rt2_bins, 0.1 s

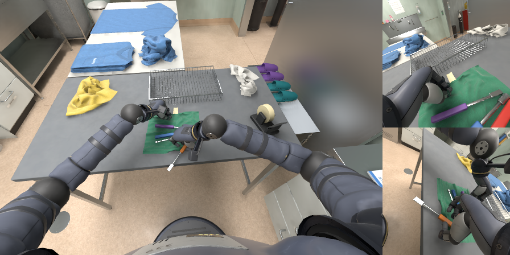R 433 -7 864, -1 0 -100, 54 84 0, 15, tips 17 26 106, 17 69 108, 6 43 74, -10 41 66, -21 39 60. L 606 49 861, 6 -39 -92, -98 17 -14, 0, tips 14 -42 124, 22 -49 125, 4 -49 124, -12 -46 121, -27 -48 109. Base. Head -6 54. Camera 122 -7 1438, 58 -6 -81, -10 -99 0

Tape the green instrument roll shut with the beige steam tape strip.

0 128 128 128 128 128 128 216 128 128 128 128 128 128 128 128 128 128 128 128 128 128 128 128 128 128 128 128 128 255 128 128 128 128 128 128 128 128 128 128 128 128 128 128 128 128 128 128 128 128
